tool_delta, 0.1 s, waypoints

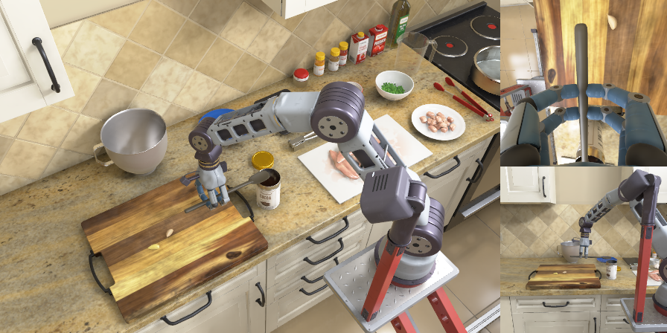R -133 1184 879, 0 99 -16, -53 13 83, 5, tips 18 -11 129, 18 10 129, -18 10 128, -18 -11 128. Base. Camera 1339, -1 76 65, 100 2 0

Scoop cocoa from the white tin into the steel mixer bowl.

R475510497502500499495t500517487i500473480m500474480r500526481 B500500500
